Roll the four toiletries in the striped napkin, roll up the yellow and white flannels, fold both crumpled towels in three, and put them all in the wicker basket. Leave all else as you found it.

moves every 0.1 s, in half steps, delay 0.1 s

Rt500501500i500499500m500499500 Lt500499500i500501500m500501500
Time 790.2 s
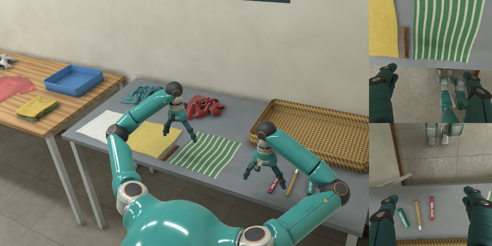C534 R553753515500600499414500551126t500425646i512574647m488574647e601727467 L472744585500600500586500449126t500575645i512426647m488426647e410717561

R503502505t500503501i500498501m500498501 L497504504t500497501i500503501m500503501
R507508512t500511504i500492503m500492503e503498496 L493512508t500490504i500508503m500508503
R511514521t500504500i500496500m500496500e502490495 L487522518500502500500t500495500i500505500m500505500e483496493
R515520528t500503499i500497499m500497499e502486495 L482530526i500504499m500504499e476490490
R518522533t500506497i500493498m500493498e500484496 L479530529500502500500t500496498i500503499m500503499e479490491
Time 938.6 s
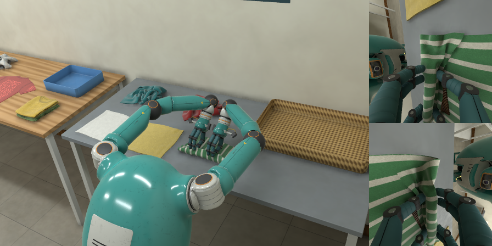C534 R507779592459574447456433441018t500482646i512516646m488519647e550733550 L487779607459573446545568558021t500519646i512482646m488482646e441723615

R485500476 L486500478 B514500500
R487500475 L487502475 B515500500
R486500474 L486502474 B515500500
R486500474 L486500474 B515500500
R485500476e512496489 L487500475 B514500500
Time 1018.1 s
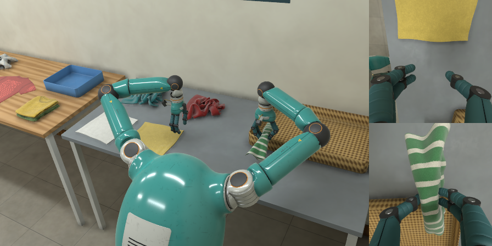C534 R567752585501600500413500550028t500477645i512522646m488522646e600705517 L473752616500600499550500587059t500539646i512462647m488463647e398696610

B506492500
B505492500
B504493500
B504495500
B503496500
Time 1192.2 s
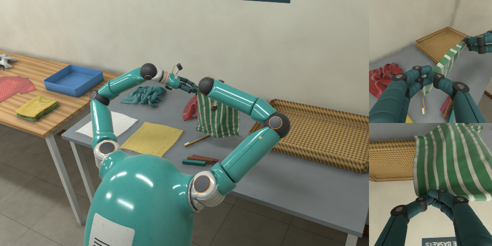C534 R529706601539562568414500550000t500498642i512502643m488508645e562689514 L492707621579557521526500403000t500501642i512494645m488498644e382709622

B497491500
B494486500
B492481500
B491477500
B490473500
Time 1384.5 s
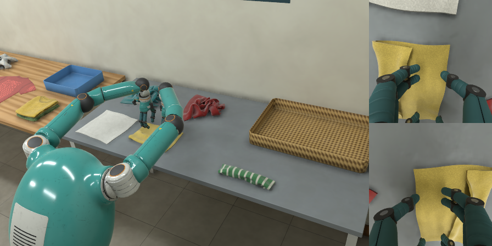C534 R456778649500600500450500414042t500470645i512529647m488529646e466722574 L427777665500600500551500586041t500529645i512471647m488471647e358721636

R501518502 L501520502
R501516502 L501516502i500500499
R500512500 L500512500
R500506500
hold
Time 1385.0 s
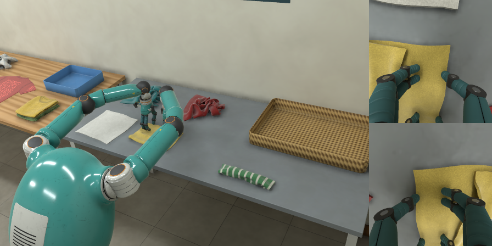C534 R456783649500600500450500414042t500470645i512529646m488529646e467724574 L427782665500600500551500586041t500530645i512471646m488472647e358723637

R500500500
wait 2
R500502500 L500502500
R500506500 L500506500
R500508500 L500508500
R500506500 L500508500
R500506500i500500501m500501501 Lm500499500
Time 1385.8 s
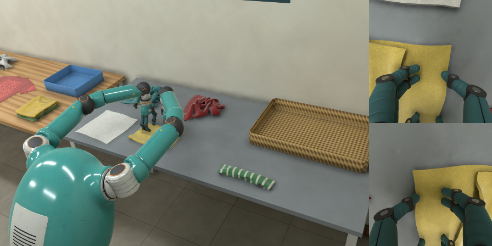C534 R456783649500600500450500414042t500470645i512529646m488528646e467724574 L427783665500600500550500586041t500530645i512471646m488472647e358723637

R500508500 L501508502i500500501
hold
Rt500500501
R501508502 Lt500500501
Ri500501501
Rm500502500 Lt500501501
Ri500501501 Li500499500
Rt500501500m500501500 Lt500498500i500502500m500502500
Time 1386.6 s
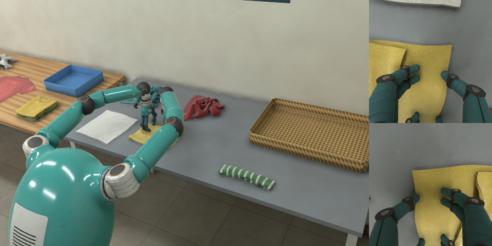C534 R456784649500600500450500414041t500470646i512528647m488528646e467724574 L427783665500600500550500586041t500530646i512471646m488471646e358723637

Rt500507498i500495499m500495499 Lt500493498i500505499m500504499
Rt500514496i500490498m500490498 Lt500487496i500510498m500509498
Rt500517495i500486497m500487497 Lt500483494i500513497m500512497
Rt500516495i500486497m500486497 Lt500485495i500512497m500512497
Rt500510497 Lt500491498m500509499
R501506502t500502500i500496500m500496500 Lt500498501i500503500m500503500
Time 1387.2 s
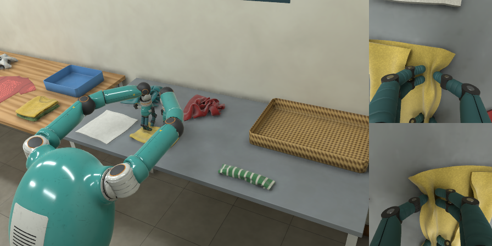C534 R456784649500600500450500414008t500489640i512514643m488514643e467725574 L427783665500600500550500586009t500511640i512485643m488485643e358724637

Rt500498503i500500502m500500502 L500504500t500502503i500500502m500500502
R500506500t500496503i500502502m500501502 L500506500t500504503i500499502m500498502
Rt500496503m500502502 Lt500504503i500498502
Ri500502502
Ri500503502 L501508502t500503502m500497502
Rt500498501 Li500497502
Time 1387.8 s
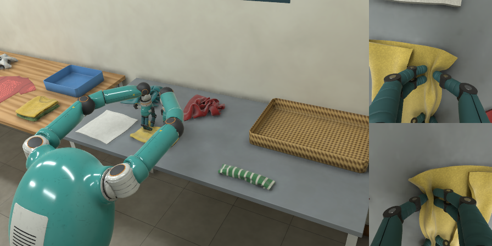C534 R456784649500600500450500414012t500485644i512513644m488513645e467725574 L427783666500600500550499586012t500514644i512485645m488485645e358724637

Rt500497501i500505502m500504502 Lt500505502i500496502m500496502
Rt500494501i500507502m500507502 L500508500t500508502i500494502m500494502
Rt500492501i500509502m500509502 Lt500509502i500493502m500493502
Rt500493501i500509502m500509502 Lt500509502i500492502m500492502
Rt500494501i500510502m500509502 L500508500t500508501i500492502m500492502
Ri500509502m500508502 Lt500507501i500492502m500492502
R500508500t500496501i500509503m500508502 L500508500t500506501i500493502
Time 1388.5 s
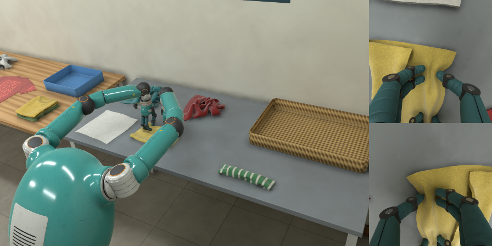C534 R456784649500600500450500414025t500477645i512519645m488519645e467725574 L427783665500600501550499586025t500522645i512481646m488480646e358723637

Rt500498501i500505502m500505502 Lt500502500i500497501m500497501
Rt500506498i500498500m500497500 L500508500t500493498i500503499m500504499
Rt500515495i500491497m500490497 Lt500485495i500509497m500510497
R500508500t500521492i500486496m500485495 L500506500t500478492i500515495m500515495
Rt500519492i500485495m500485495 Lt500481492i500515495m500515495
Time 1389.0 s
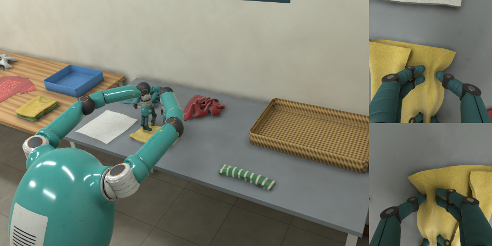C534 R456784649500600500450500414009t500488641i512514643m488514644e467725574 L427783665500600500550500586009t500512641i512486644m488486644e358724637

Rt500512495i500489497m500489497 L501504502t500487495i500512497m500512497
R500504500t500505499i500494499m500493499 L500504500t500494499i500507499m500507499
R500506500t500500501i500497500m500497500 L500506500t500498500i500503500m500503500
R501508502t500498502i500499501m500499500 Lt500500501i500501501m500501501
Rt500497503i500500502m500500501 Lt500501502i500500501m500500501
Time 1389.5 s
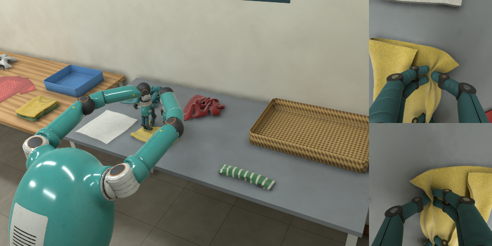C534 R456784649500600500450500414003t500491641i512511644m488511644e467725574 L427783665500600500550499586003t500510642i512490644m488490644e358724637

Rt500497502i500501501m500501501 L501508502t500502502i500499501m500499501
Rt500497502i500502501m500502501 Lt500503502i500498501m500498501
Rt500496502i500504502m500504502 Lt500505502i500496502m500496502
Rt500501500i500501501m500501501 Lt500505503
R500508500t500506498i500497500m500497500 L500508500t500506503i500495503m500495503
Rt500510496i500494499m500495499 Li500495503m500495503
R501508502t500511495i500493498m500493498 Lt500504502i500496502m500496502
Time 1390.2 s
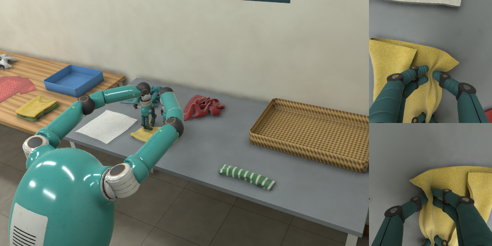C534 R456784649500600500450500414004t500489643i512510644m488510645e467725574 L427783665500600501550499586009t500514645i512488646m488488646e358723637

Rt500515493i500489496m500489496 Lt500495498i500503499m500503499
L498508501t500488495i500508497m500508497
Rt500512495i500490497 Lt500486494i500510496m500510496
Rt500514493i500488495m500489495 L501508502t500486494i500510496m500510496
Rt500517491i500486494m500486494 Lt500481490i500514494m500514494
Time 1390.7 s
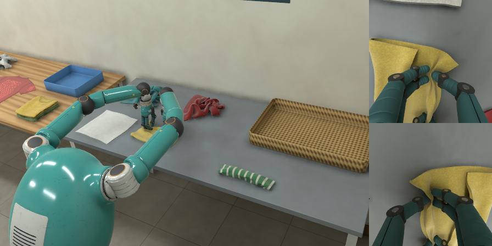C534 R456784649500600500450500414001t500491643i512509644m488509645e467725574 L427783665500600500550499586002t500510643i512490645m488491645e358724637

Rt500518491i500485494 Lt500481490i500515494m500515494
Rm500485494 Lt500481489m500515493
L501508502t500480489i500515493m500515493
Rt500518490
Ri500484493m500485493
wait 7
R503502501 L500502500
R502494499502500499500 L500494500502500499500
R500484500 L497484499i500515493
R499472498504500498500 L496474497504500498500
